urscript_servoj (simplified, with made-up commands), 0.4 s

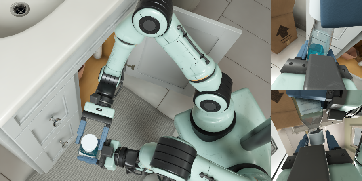R joints 36 20 5 129 85 64 9, 328 -174 620, 55 79 -26, -82 57 0, 62. L joints -51 68 -17 117 10 -75 -8, 344 -187 503, 79 -53 -29, -56 -83 0, 53. Torso joints 42. Camera 384 41 1500, -27 -35 -90, -93 35 14
right: servoj([0.6250, 0.3576, 0.0952, 2.2494, 1.4845, 1.1180, 0.1639])
right: rq_move(86)
left: servoj([-0.8857, 1.1934, -0.3020, 2.0456, 0.1721, -1.3150, -0.1441])
left: rq_move(110)
set_torso([0.042])

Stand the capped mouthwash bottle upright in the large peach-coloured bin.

right: servoj([0.6497, 0.4242, 0.1020, 2.2164, 1.4718, 1.2104, 0.1267])
left: servoj([-0.8862, 1.1921, -0.3019, 2.0471, 0.1723, -1.3161, -0.1442])
left: rq_move(125)
